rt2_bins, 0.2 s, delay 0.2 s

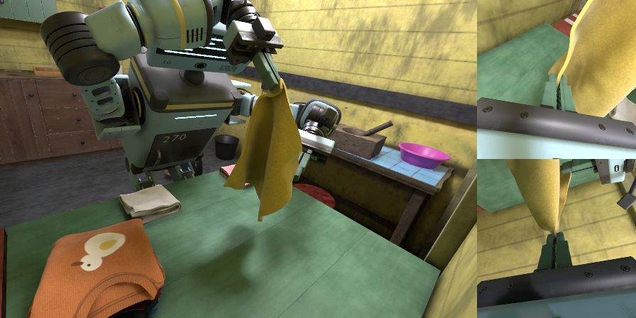R 584 -82 1163, 73 0 -68, 3 100 3, 4. L 639 -25 978, 33 -84 -43, -91 -40 10, 3. Base. Camera 888 -439 1203, -66 63 -41, 65 75 12

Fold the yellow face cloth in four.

0 126 133 124 131 132 132 255 123 143 132 146 128 122 248 128 128 128
